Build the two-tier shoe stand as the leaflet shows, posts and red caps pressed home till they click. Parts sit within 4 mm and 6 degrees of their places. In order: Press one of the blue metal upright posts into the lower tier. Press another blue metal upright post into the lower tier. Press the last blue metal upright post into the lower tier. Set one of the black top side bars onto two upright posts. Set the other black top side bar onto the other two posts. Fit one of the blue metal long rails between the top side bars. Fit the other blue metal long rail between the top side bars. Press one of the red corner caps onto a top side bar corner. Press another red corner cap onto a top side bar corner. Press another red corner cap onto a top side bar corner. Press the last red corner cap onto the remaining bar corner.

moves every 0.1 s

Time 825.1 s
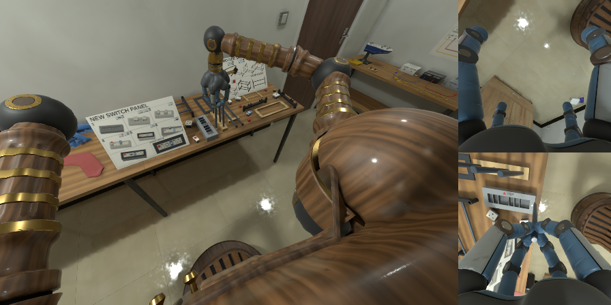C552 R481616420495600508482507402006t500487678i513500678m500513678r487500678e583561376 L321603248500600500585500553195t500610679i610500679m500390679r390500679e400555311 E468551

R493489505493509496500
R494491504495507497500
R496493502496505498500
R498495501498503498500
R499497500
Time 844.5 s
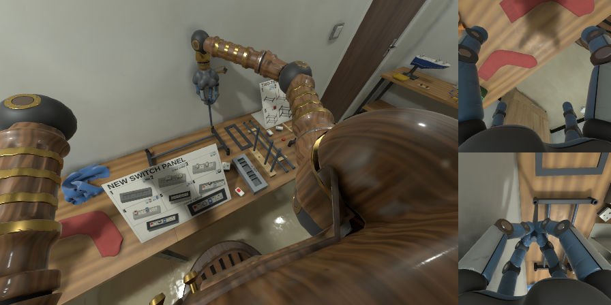C552 R470626440501600502471502404006t500487678i513499678m500512677r487499678e557566382 L321603248500600500585500553195t500610679i610500679m500390679r390500679e399554311 E468551

R500502498
R500503498
R500504499
R500504499
hold
R500503500
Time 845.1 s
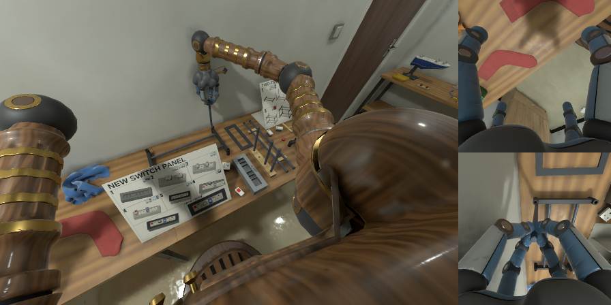C552 R470626440501600502471502404006t500487678i513499678m500512677r487499678e557567383 L321603248500600500585500553195t500610679i610500679m500390679r390500679e399555311 E468551

R500501501
R500501501
R500500501
hold
R501500499
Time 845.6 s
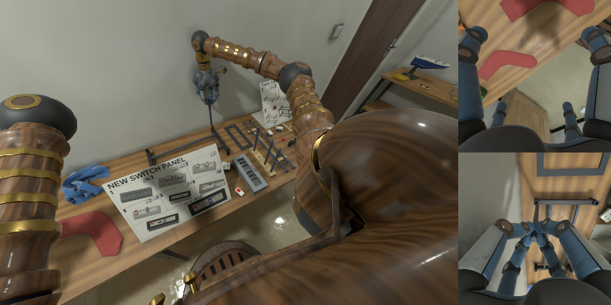C552 R470626440501600503471503404006t500487678i513499678m500512677r487499678e557566382 L321603248500600500585500553195t500610679i610500679m500390679r390500679e399555311 E468551

R501501498
R501502499
R501503499
hold
R501501501
R501501503
hold
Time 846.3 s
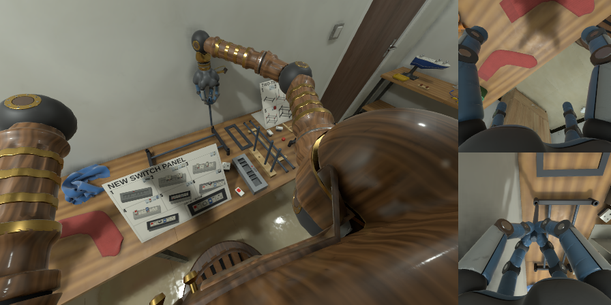C552 R470626441501600503471503404006t500487678i513499678m500512677r487499678e557567382 L321603248500600500585500553195t500610679i610500679m500390679r390500679e400555311 E468551

R502499502
R502500500
R502501498
R501502499
R501502499
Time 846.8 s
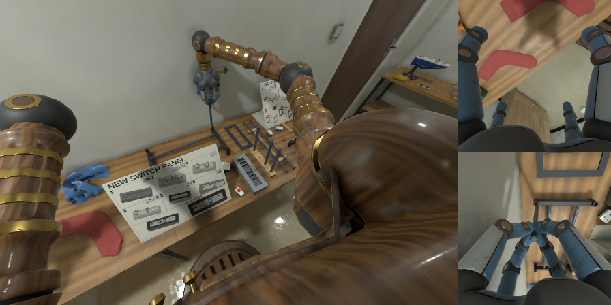C552 R471626440501600502471503404006t500487678i513499678m500512677r487499678e558567382 L321603248500600500585500553195t500610679i610500679m500390679r390500679e400555311 E468551

R501503499
R501502500
R501501501m500468475r534499473
R501501502
R502500502
